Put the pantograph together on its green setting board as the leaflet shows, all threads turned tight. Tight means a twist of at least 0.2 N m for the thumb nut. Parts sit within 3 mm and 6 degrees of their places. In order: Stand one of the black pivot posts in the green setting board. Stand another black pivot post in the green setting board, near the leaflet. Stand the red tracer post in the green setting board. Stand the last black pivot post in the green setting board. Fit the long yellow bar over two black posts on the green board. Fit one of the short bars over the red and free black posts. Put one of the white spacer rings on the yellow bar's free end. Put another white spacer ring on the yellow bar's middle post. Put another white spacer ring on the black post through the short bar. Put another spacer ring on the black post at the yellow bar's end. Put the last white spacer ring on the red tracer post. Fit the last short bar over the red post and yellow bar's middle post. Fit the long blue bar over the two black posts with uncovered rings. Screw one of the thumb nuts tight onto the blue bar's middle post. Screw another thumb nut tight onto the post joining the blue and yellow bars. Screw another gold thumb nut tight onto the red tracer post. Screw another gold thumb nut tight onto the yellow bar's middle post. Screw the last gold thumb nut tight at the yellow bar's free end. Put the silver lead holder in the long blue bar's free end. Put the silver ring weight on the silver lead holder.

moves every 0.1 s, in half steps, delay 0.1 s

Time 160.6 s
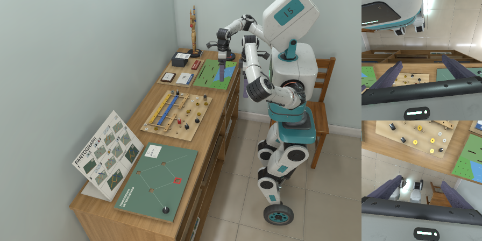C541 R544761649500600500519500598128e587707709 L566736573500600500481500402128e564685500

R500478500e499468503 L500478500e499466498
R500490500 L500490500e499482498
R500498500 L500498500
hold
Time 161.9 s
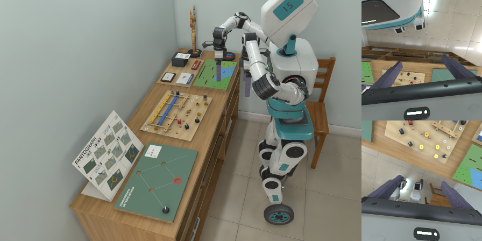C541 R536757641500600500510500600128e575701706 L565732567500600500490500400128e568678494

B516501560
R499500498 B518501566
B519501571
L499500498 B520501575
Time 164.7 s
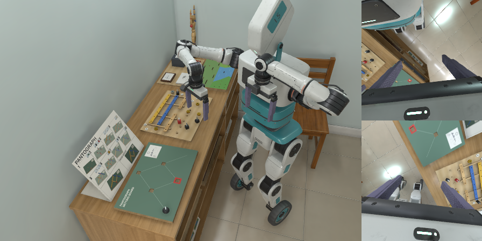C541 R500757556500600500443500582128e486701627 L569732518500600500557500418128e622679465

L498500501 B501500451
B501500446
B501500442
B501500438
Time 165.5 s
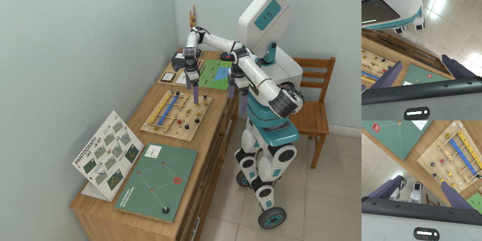C541 R496757599500600500480500598128e512701672 L545732537500600500520500402128e571678468

B501500422
B502499420
B502499418
B502500417
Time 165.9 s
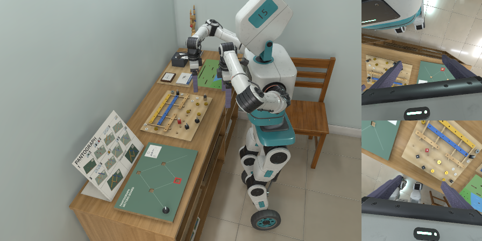C541 R501757622500600500502500600128e529701687 L535732551500600500499500400128e550678476

B502500417
B502500417
B501500417
B501500418
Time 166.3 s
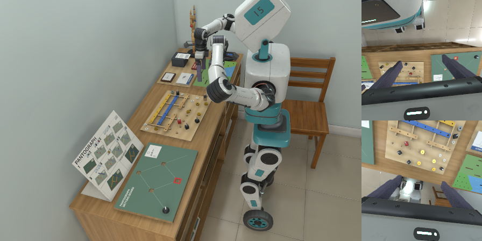C541 R513757648500600500527500596128e557701703 L528732570500600500473500404128e523678494

B502500420
B502500422
B502500425
B501500427
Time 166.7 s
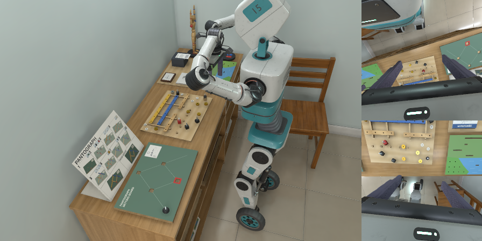C541 R533757670500600500552500585128e595701712 L526732592500600500448500415128e498678523

B501500430
B501500434
B502500438
B502500442
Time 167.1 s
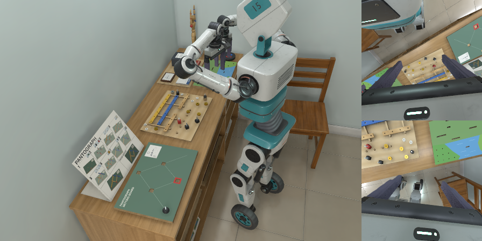C541 R550757682500600500567500574128e615701712 L529732606500600500433500426128e489678541

B501500447
R499500498 B501500452
B501500457
B501500462
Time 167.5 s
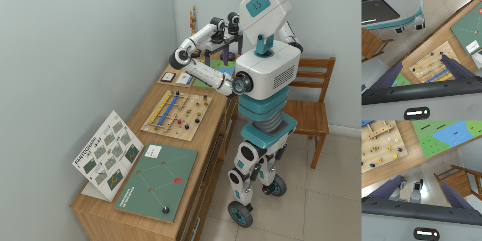C541 R565757689500600500578500562128e635701708 L533732618500600500422500438128e483678561

R498500501 B501500468
L499500498 B500500474
B500500480
B500500486
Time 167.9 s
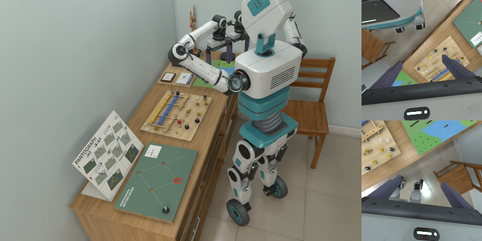C541 R575757693500600500584500555128e647701704 L535732624500600500416500445128e481678573

R497500499 B500500493
hold
hold
hold
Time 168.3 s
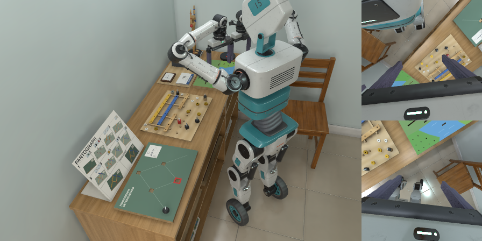C541 R576757693500600500585500553128e650701703 L536732625500600500415500447128e481679576

hold
L497500503500500500460
L489502509500498500460
L471510523500498500460
L452518540500496500460
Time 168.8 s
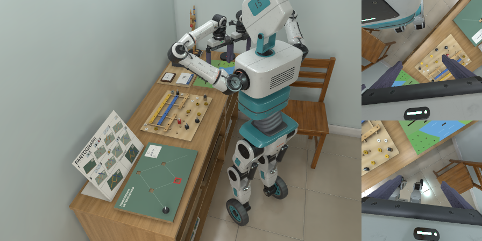C541 R576757693500600500585500553128e650701703 L535732626500600500416500446120e480679576

L429528558500492500460e484528509
L409538573500490500460e483532511
L398548577501490502467e485536515
L393556575501490502500e485538517
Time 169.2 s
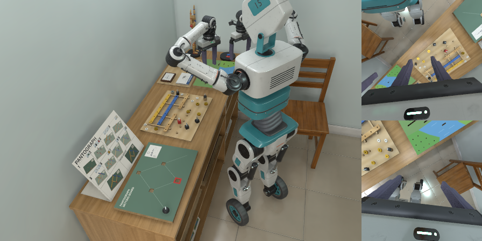C541 R576757693500600500585500553128e650701703 L520738638501600499419500442048e477685579

L393562564501490502500e484540513
L392570554503490501500e485540511
L394578542503490503500
L395582529502490504500
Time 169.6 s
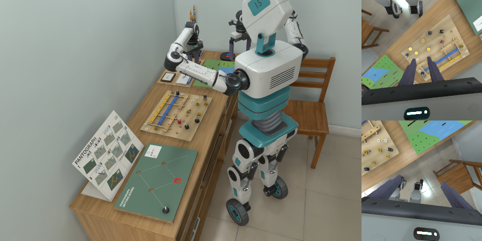C541 R576757693500600500585500553128e650701703 L497752653501600499423500436036e474694582

L397584513501490502500
L399586497503490501500
L401588481503488503500
L403590465503488503500
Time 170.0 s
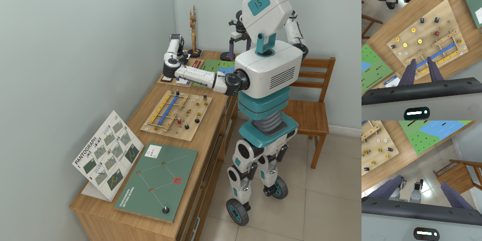C541 R576757693500600500585500553128e650701703 L474771656501600499428500430036e470704581

L404588451503490501500e487534458
L406586435501490502500
L408582421501490502500
L411578412500490500500
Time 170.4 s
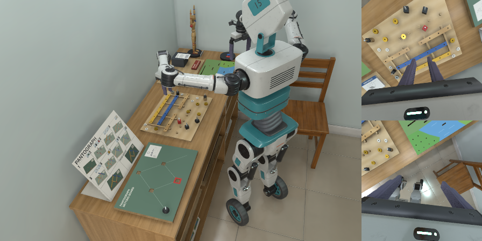C541 R576757693500600500585500553128e650701703 L453790645500600500435500424036e467713572

L410572405501488502500
L417566405501490502500
L431556414501492502500
L447548431500494500500
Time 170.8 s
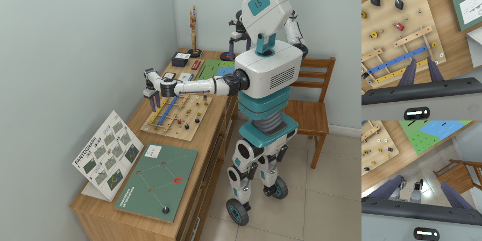C541 R576757693500600500585500553128e650701703 L431808622501600500441500419036e467721558

L466540456498496501500
L482532477
L492522492
L497514499501498502500
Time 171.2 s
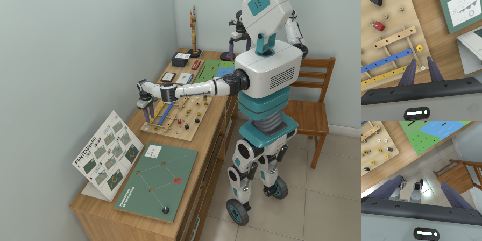C541 R576757693500600500585500553128e650701703 L425817613500600500443500418036e467724557

hold
L500502500500500500500
L500500500
hold
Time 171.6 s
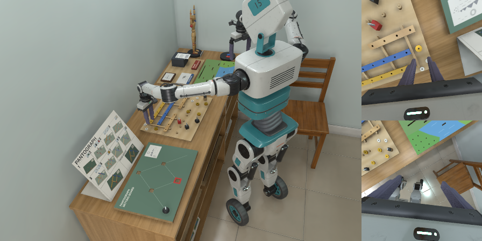C541 R576757693500600500585500553128e650701703 L424818613500600500444500417036e467724557

hold
B500500493
B500500480
L502498504 B500500466
R503500501 B500500454
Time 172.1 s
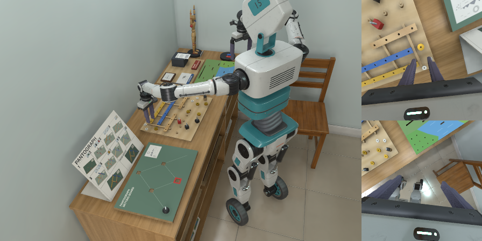C541 R581757694500600500587500550128e656701700 L426818620500600500440500420036e465724565

R503500501 B500500444
L501500502 B500500436
B500500431
L501500502 B500500428
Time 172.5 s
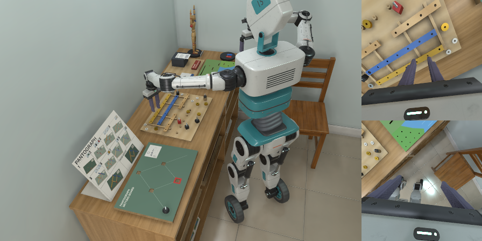C541 R598757696500600500593500536128e672701692 L433818647500600500429500430036e464724584

R502500499 B500500429
B500500432
B500500437
B500500445
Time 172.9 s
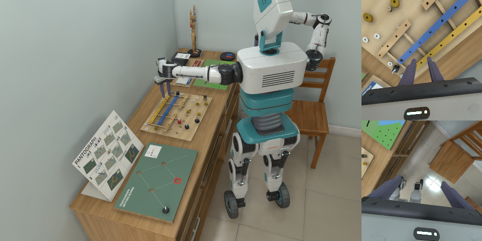C541 R622757694500600500599500515128e694701674 L451818683500600500415500447036e467725614

R498500501 B500500456
L497500499 B500500469
L497500497 B500500482
R497500499
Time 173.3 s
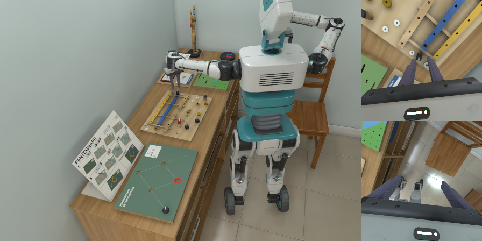C541 R637757690500600500600500501128e705701660 L466818703500600500409500459036e472724633

L497500499
R498500501
L500500500
hold
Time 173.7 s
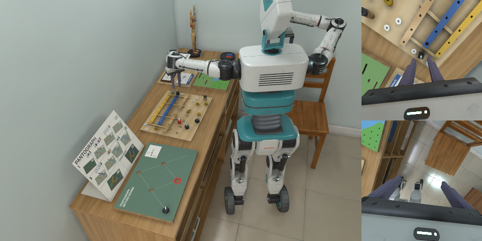C541 R638757690500600500600500500128e705701659 L467818704500600500408500460036e472724634

hold
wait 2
Le499514498
Le498524494
Le498524494
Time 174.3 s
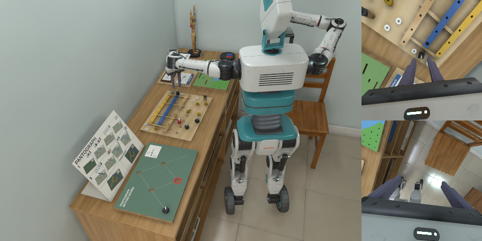C541 R638757690500600500600500500128e705701659 L467818704500600500408500460036e472726633

Le498520490
Le499520492
Le500520496
Le501520497
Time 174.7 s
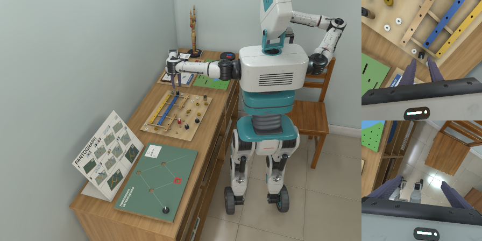C541 R638757690500600500600500500128e705701659 L467818704500600500408500460036e472732631

Le501524493
Le502524495
hold
hold
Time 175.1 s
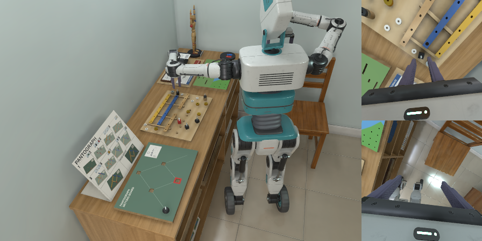C541 R638757690500600500600500500128e705701659 L467818704500600500408500460036e472735630

hold
L500492500500496500495
L500486500500490500500
L500484500500476500500
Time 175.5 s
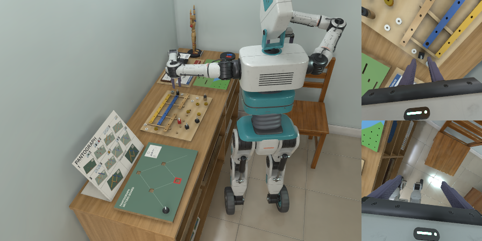C541 R638757690500600500600500500128e705701659 L467817704500600500409500459036e472735630

L502488499500458500500
L502492499500438500500
L501498497500424500500
L501500497500416500500
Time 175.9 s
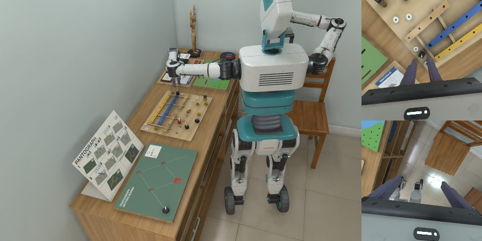C541 R638757690500600500600500500128e705701659 L467814704500600500426500433031e472735630

L501500497500416500500
L502502499500424500500
L502506499500438500500
L502510499500460500500
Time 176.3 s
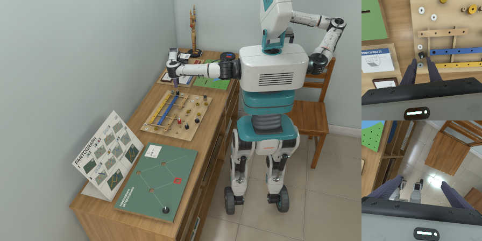C541 R638757690500600500600500500128e705701659 L467814703500600500479500402031e471735629

L502514499500478500500
L500514500500490500500
L500512500
L500506500
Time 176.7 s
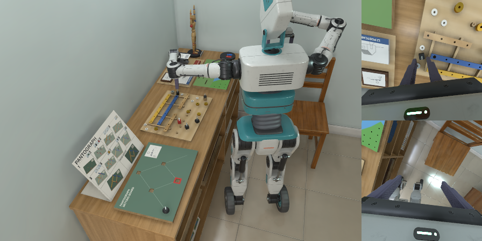C541 R638757690500600500600500500128e705701659 L467817703500600500500500400031e472736630

hold
hold
L500512500
L500526500
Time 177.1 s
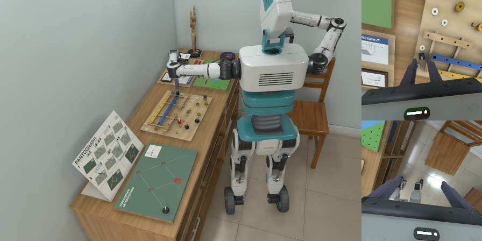C541 R638757690500600500600500500128e705701659 L468818703500600500500500400031e472736630

L499540498
L498544501502500499500
L500538500
L500530500
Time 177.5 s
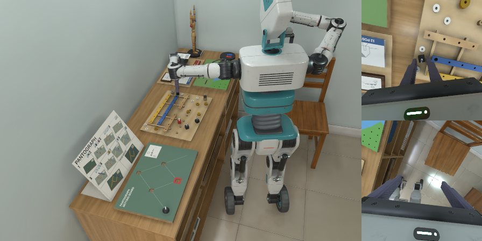C541 R638757690500600500600500500128e705701659 L467827703500600500500500400031e473740631

L500520500
L500510500
L500504500
hold
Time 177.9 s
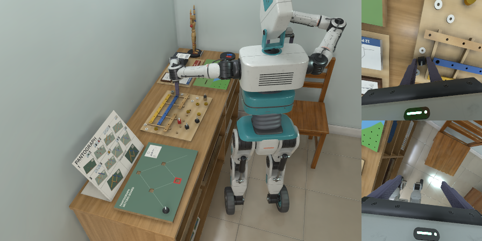C541 R638757690500600500600500500128e705701659 L467831703500600500499500400031e474741631

hold
L500500500500500500485
hold
hold
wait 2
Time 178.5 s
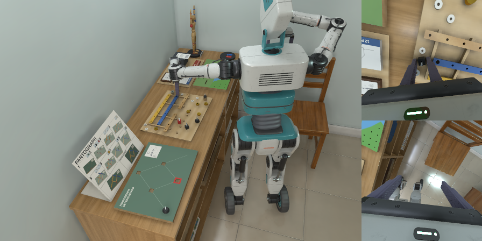C541 R638757690500600500600500500128e705701659 L467831703500600500499500400021e474741631

hold
hold
L500500500500500500493
L500500500500500500504
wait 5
L500488500
L499474498
L497456493500498500500
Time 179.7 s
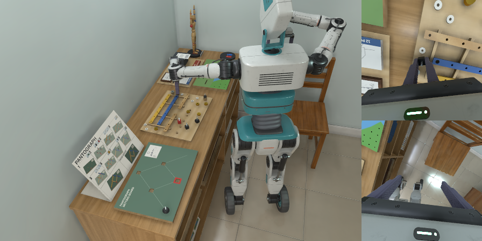C541 R638757690500600500600500500128e705701659 L467829703500600501499501400021e474741631

L496442484500496500500
L488436462500490500500
L482440436499484498500
L474456407497478499500
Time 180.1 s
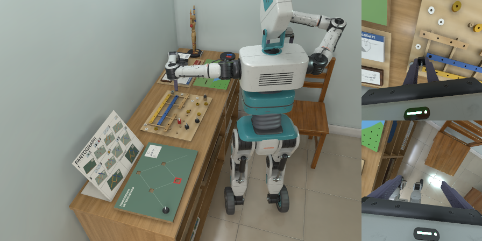C541 R638757690500600500600500500128e705701659 L465815695500600501507501400021e468733620

L468474388497472499500
L466488378499470498500
L464496372499468498500
L463500370497468499500
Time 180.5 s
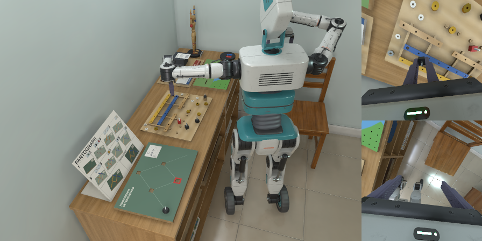C541 R638757690500600500600500500128e705701659 L458811672499600501526501403021e464723603

L464500372499468498500
L463500375499468498500e522440417
L463500375499470498500e527450424
L465500376497470499500e530454431
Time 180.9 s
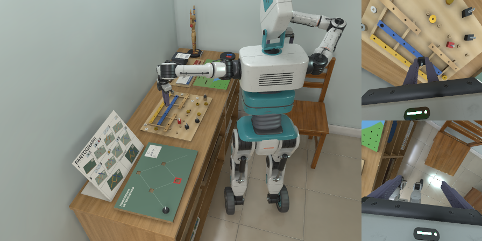C541 R638757690500600500600500500128e705701659 L450811644500600501549500413021e467707583

L465500380498470501500e532460437
L469502396500474500500
L475506415500480500500
L483510444498486501500
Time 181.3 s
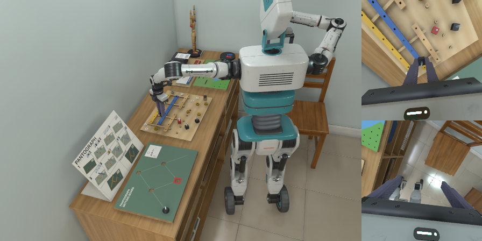C541 R638757690500600500600500500128e705701659 L443811619500600501566500425021e473699569

L491514469498492501500
L496514486
L498512496
hold
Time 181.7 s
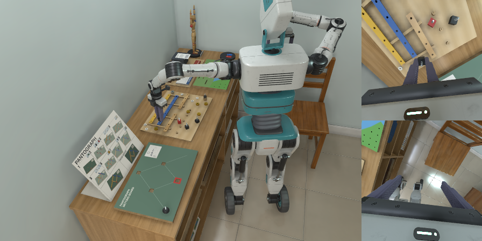C541 R638757690500600500600500500128e705701659 L441814613500600500570500429021e475698566

hold
hold
B500500504
B500500514
B500500529
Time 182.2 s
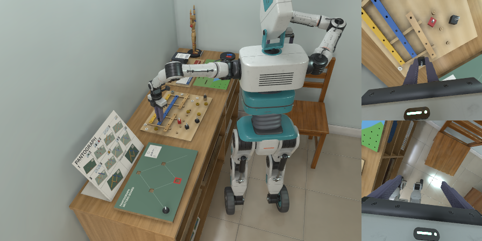C541 R637757690500600500600500500128e705701659 L441815612499600500570500429021e475698566

L499500498 B500500543
R497500499 L498500496 B500500554
B500500563
R498500501 L499500498500498500500 B500500568
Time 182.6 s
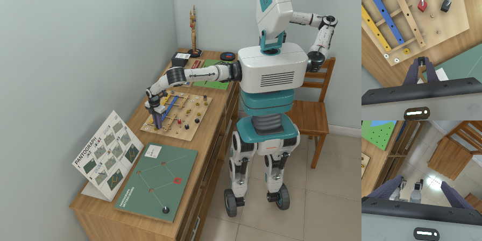C541 R624757694500600500599500512128e695701672 L439815592500600500578500438021e478698551

B500500570
B500500568
B500500563
B500500555
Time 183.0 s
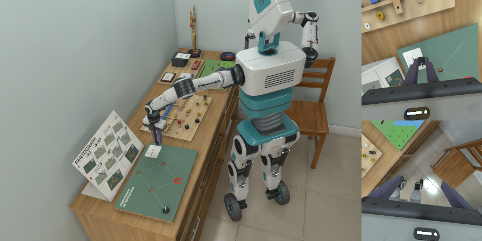C541 R601757696500600500594500533128e674701690 L441815557500600500590500457021e488698525

L501500502 B500500543
B500500530
R503500501 L501500502 B500500515
L500500504
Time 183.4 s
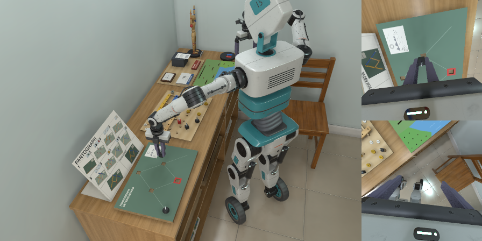C541 R585757695500600500589500546128e659701699 L447815535500600500595500470021e498698510

hold
hold
hold
hold
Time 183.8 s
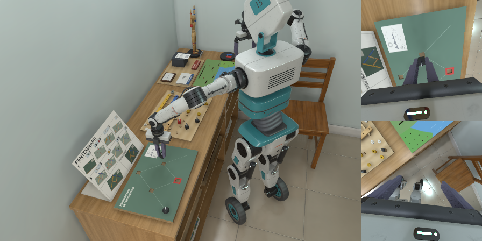C541 R585757695500600500589500546128e659701699 L447815535500600500595500470021e498698510

L500504500
L500508500
L500520500
L501532497
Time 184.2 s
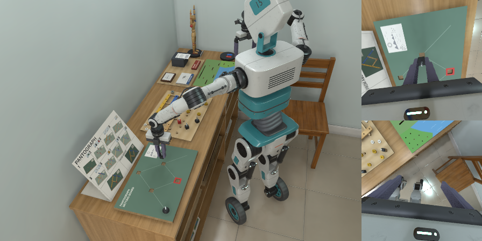C541 R585757695500600500589500546128e659701699 L447816535500600500595500470021e497698510

L501538497
L499534498
L499524498
L501512497
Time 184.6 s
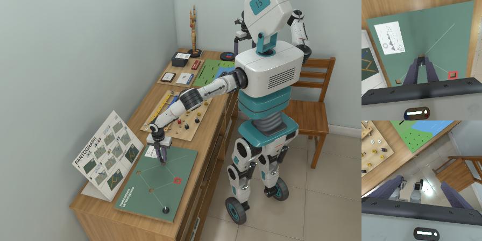C541 R585757695500600500589500546128e659701699 L447824534500600500595500470021e493702512

L500504500
hold
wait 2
L500502500
L500506500
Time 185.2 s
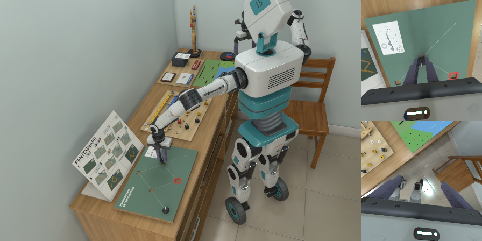C541 R585757695500600500589500546128e659701699 L447825534500600500595500470021e493702512

L500508500
L501508502502500499500
L501508502
L500508500
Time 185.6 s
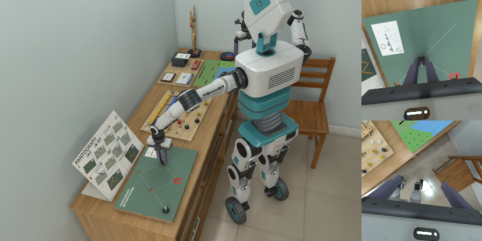C541 R585757695500600500589500546128e659701699 L447827535500600500595500470021e492703513

L500508500
L500508500
L500508500
L500510500
